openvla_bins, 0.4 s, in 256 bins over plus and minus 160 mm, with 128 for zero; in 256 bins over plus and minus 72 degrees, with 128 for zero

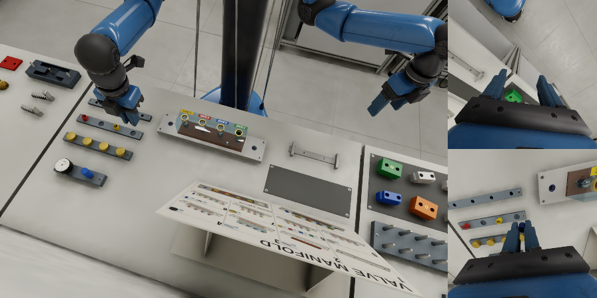R -250 -82 693, -4 45 89, 95 28 -10, 14. L 442 -115 705, -3 44 90, 95 -25 16, 64. Base. Camera 1534, 3 -44 -90

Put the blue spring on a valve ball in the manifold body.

190 127 116 124 126 129 1 128 128 128 128 128 128 173 128 128 128
